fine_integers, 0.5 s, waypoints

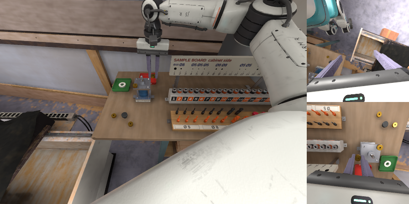R 545 -235 168, 0 0 -100, 56 83 0, 23. L 318 305 344, 0 0 -100, 0 100 0, 128. Base. Head -26 50. Camera 139 -34 489, 57 -29 -77, -45 -90 0
54460,-23500,16781,9205,29983,-21,2298,31797,30501,34444,22,-31412,17,12800,0,0,0,-4621,8738

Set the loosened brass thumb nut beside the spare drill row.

48869,-24997,15605,21819,22590,-62,35,31800,30509,34459,22,-31418,9,12800,9,0,0,-4617,8735
